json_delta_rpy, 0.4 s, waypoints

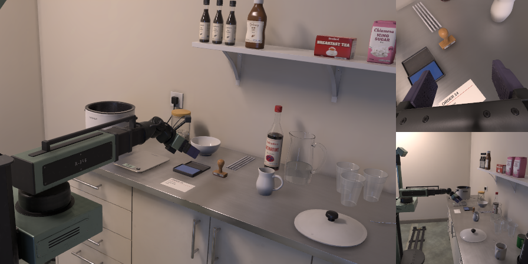R 690 -54 157, 69 -44 -57, -50 -86 6, 90. Base. Camera -626 -963 737, 79 53 -30, 57 -82 5

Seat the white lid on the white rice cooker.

{"arm": {"position": {"x": -2.5, "y": -151.3, "z": -11.5}, "rotation": {"roll": 2.1, "pitch": 3.9, "yaw": -11.2}}}
